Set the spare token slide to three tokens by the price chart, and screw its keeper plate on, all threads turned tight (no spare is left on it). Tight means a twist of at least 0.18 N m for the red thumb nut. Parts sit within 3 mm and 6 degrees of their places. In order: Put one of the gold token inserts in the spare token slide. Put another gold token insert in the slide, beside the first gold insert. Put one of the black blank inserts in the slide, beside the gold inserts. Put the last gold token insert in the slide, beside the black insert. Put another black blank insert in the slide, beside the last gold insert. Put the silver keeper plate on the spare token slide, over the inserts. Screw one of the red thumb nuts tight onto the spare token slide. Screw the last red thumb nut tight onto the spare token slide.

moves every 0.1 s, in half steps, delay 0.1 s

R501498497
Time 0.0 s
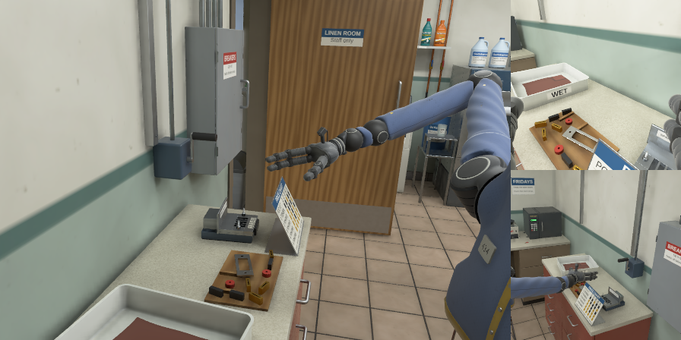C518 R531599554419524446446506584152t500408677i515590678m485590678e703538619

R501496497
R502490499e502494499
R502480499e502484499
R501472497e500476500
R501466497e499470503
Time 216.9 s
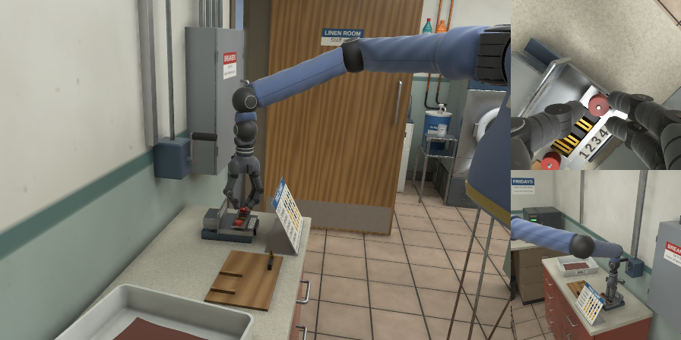C518 R497643592500600500587500549024t500476677i515522678m485522678e591514626

hold
hold
R503504498t500503499i500498500m500499500
R503510498t500506499i500495500m500496500
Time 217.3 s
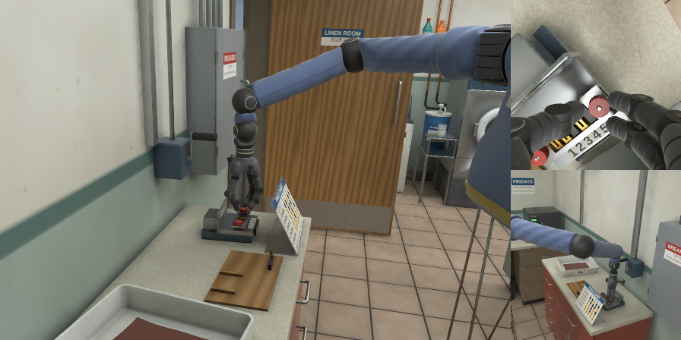C518 R497644592500600500580500560024t500476677i515522678m485522678e590514626

R503508498500512500500t500506500
R502500499500528500500i500495500m500496500
R502496499500556500500t500499500i500501500m500496500e493502497
R500498500500584500500i500501500m500496500
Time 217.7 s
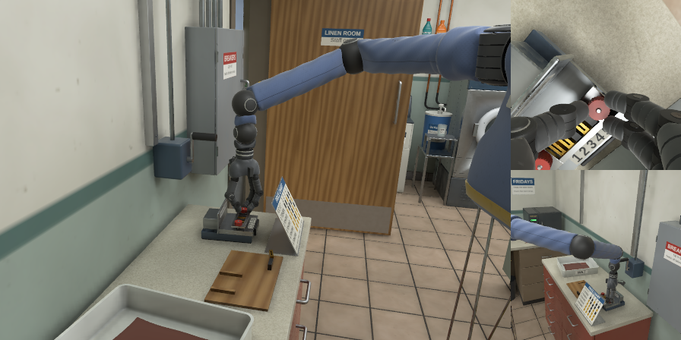C518 R497645592500600500585500553015t500481677i515518678m485519678e590515626

R500498500500598500500m500495500
R502498499500600500500t500510496i500492497m500493497
R503496501500600500500t500526489i500479492m500482492
R503496501500600500500t500538479i500470486m500472485e503508501
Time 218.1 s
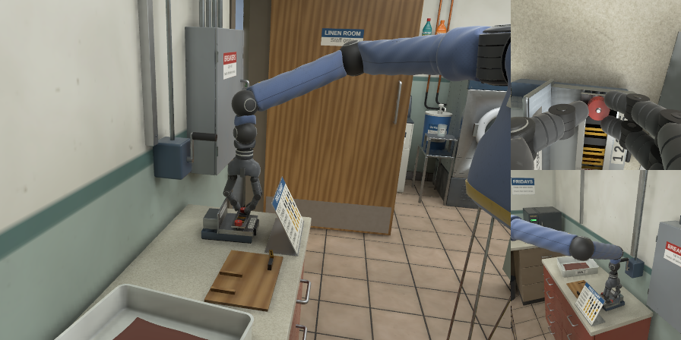C518 R497646592500600500599500490014t500480676i515518678m485517678e591517626

R504496500500600500500t500538477i500469485m500470484
R506498498500600500500t500535479
R504502500500600500500t500528482m500473486
R504502500497600499500t500529482m500472486e496508498
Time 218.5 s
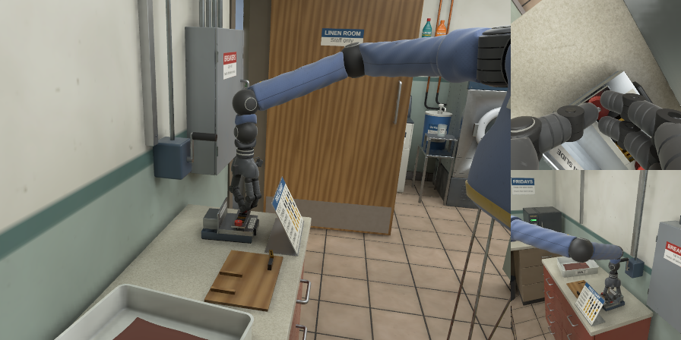C518 R497645593500600501560501420000t500491672i515514677m485514677e592518626

R504502500497600499500
R503502498498598501500
R505502497500580500500
R503502498500558500500
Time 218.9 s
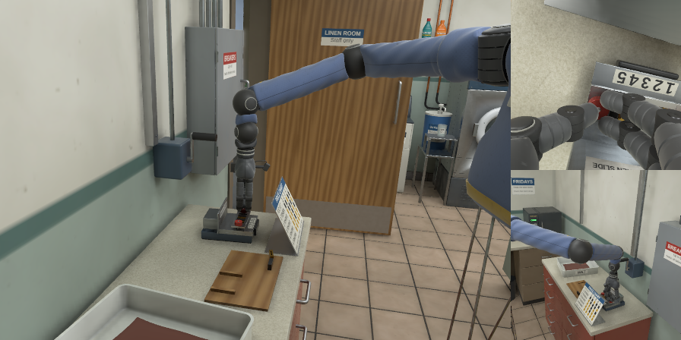C518 R498645593500600501495501400000t500491672i515514677m485514677e593520626

R503502498498532501500
hold
hold
R503502498500518500500
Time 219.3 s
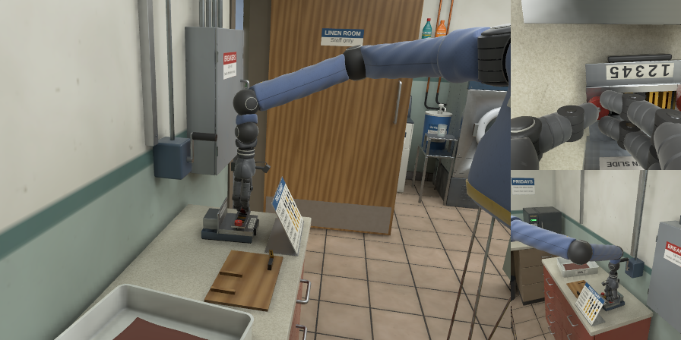C518 R498645593500600500476500403000t500491672i515514677m485514677e593521627

R502502496499534498500
R503502498497540499500
R503502498498538501500
R503502498500526500500
